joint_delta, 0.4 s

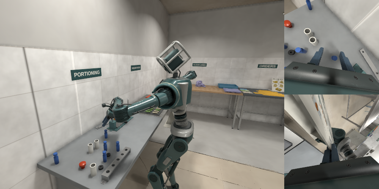R joints 58 121 -87 119 -51 92 -92, 108 -409 187, -40 61 -68, -87 -1 50, 2. L joints 71 54 -83 112 42 -91 -84, 510 301 150, 45 36 -82, 61 -79 -1, 52. Torso joints 428. Base. Camera -145 1074 638, 38 -89 -25, -92 -39 1

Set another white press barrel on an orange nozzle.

R500499501500500502501498 L483551486441505502578500
